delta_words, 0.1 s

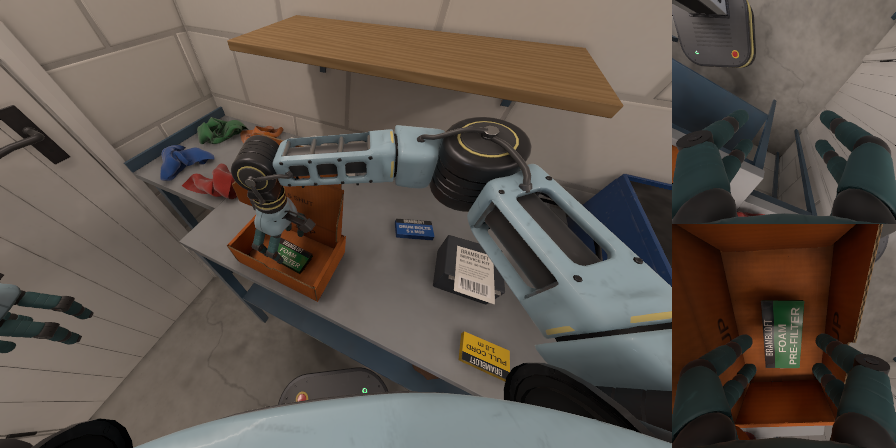R -121 441 289, 0 100 0, -48 0 -88, 65, tips 18 -40 130, 19 41 131, -19 41 131, -19 -40 131. L -455 379 85, 0 100 0, -99 0 -13, 74, tips 19 45 131, 19 -45 131, -19 -44 131, -19 45 131. Base. Head -6 52. Camera 514, 0 79 61, 100 0 0

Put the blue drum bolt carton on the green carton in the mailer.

R right 2 up 41 near 33 tipaway 0 close 1t500499500i500500500r500499500 L right 0 tipaway 0 close 1i500500500m500500500 B500500500 E500500
